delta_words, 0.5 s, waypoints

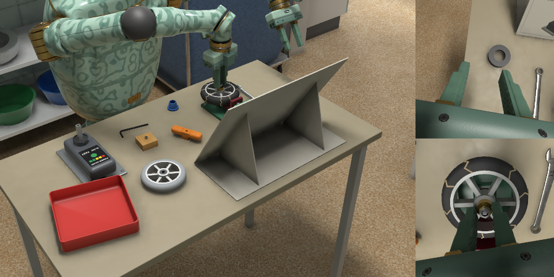R 29 886 1494, -1 100 0, 67 0 74, 20. L 272 823 1623, 33 79 -52, -85 1 -53, 40. Camera 1799, -1 60 80, 100 1 0

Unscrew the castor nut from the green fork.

R up 1 ccw 24 close 20 L right 0
